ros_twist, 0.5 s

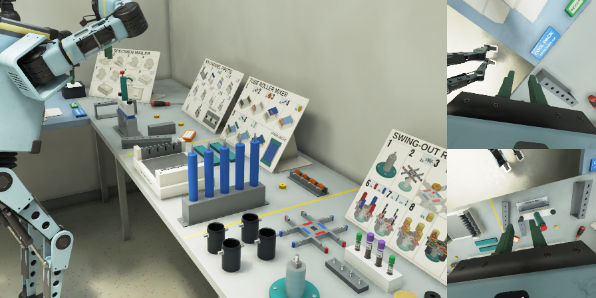R 400 -114 1172, 0 0 -100, 36 93 0, 32. L 418 267 993, -1 1 -100, 100 1 -1, 30. Base. Camera -666 -1689 1508, 69 61 -38, 66 -75 0

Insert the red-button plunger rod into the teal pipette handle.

finished: true
